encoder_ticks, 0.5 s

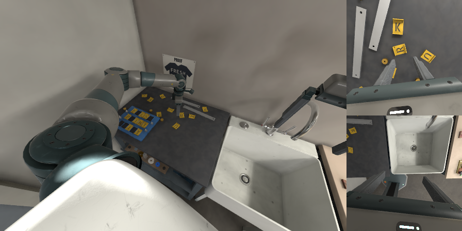R joints 115 36 -93 115 -67 92 -101, 504 -138 416, 0 0 -100, 0 -100 0, 128. L joints 71 55 -87 88 -101 77 -19, 620 411 66, -1 0 -100, -80 -59 1, 61. Torso joints 866. Base. Head 39 48. Camera 118 51 709, 52 42 -75, 63 -78 0
3355,2455,985,3354,1283,3091,897,128,2851,2669,1056,3050,901,2920,1831,61,866,0,0,2048,2491,2596

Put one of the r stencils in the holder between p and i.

3355,2455,985,3356,1284,3091,898,128,2838,2611,1043,2972,894,2886,1885,61,866,0,0,2048,2491,2596
